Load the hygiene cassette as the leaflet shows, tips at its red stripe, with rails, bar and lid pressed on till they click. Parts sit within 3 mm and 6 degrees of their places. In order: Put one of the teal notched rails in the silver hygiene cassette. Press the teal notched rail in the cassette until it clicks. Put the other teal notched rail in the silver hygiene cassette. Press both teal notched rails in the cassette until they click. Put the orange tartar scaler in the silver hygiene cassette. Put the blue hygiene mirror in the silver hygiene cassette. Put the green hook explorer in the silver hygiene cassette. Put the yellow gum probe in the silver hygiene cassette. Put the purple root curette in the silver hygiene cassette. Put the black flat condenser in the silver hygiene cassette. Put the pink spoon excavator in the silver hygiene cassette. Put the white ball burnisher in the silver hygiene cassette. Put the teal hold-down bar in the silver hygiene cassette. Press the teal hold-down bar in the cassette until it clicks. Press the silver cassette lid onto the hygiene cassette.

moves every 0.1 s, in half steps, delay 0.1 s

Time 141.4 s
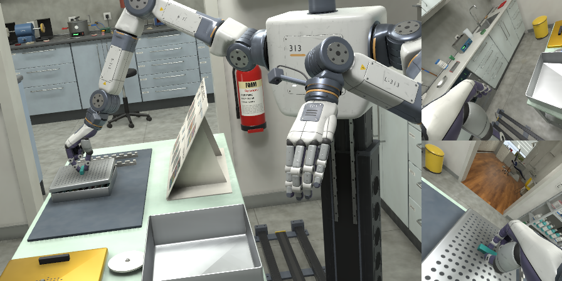C518 R384644658500600500400500495000t515535624i516557625m506544567r490541559l479538554e448526674 L533602483500600500551500586096t515512623i521394624m504394625r487393622l472396602e618595512

hold
hold
R501506502500506504500
R504510503498510508500
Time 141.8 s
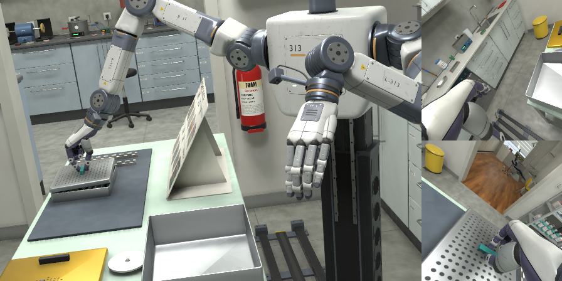C518 R384644658500600500400500495000t515535624i516557625m506544567r490541559l479538554e448526674 L533602483500600500551500586096t515512623i521394624m504394625r487393622l472396602e618595512

R505508502498508505500
hold
hold
hold
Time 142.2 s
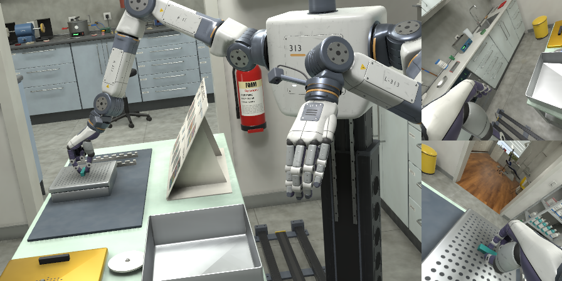C518 R384646659497600499400497500000t515535624i516557625m506544567r490541559l479538554e448527675 L533602483500600500551500586096t515512623i521394624m504394625r487393622l472396602e618595512

R500504500500498500500
R498510501
R498512501500498500500
R500510500
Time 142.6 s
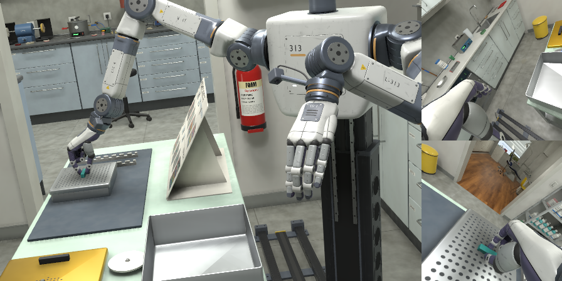C518 R384647659497600499400497499000t515535624i516557625m506544567r490541559l479538554e448529676 L533602483500600500551500586096t515512623i521394624m504394625r487393622l472396602e618595512

hold
hold
hold
R500498500
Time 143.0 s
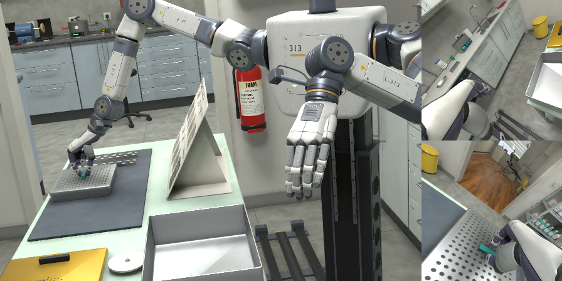C518 R384648659497600499400497498000t515535624i516557625m506544567r490541559l479538554e447530676 L533602483500600500551500586096t515512623i521394624m504394625r487393622l472396602e618595512

R500500500
R500504500
R500510500
R500512500
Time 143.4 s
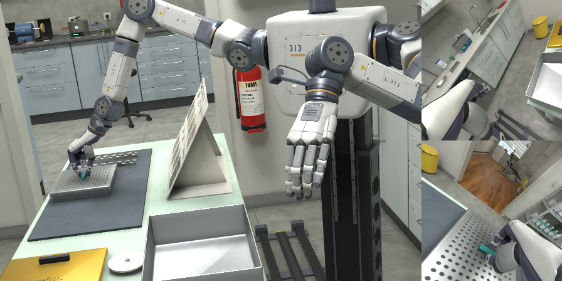C518 R384649659497600499400497498000t515535624i516557625m506544567r490541559l479538554e447530676 L533602483500600500551500586096t515512623i521394624m504394625r487393622l472396602e618595512

R500516500
R500522500
R501526502t501508497
hold
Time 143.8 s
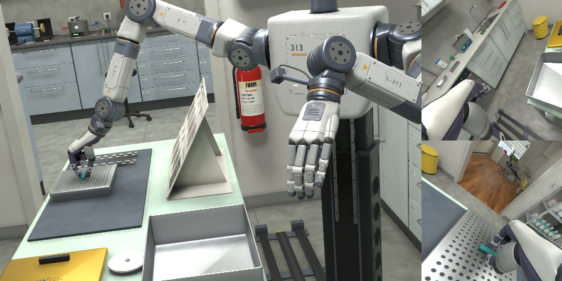C518 R384649658496600499400496498000t514535624i516557625m506544567r490541559l479538554e447532677 L534602483500600500551500586096t515512623i521394624m504394625r487393622l472396602e618595512

hold
Rt501509498
hold
Rt501507499i502491497
R501514502t500502499i500497499
R501502502t500499500i500501500
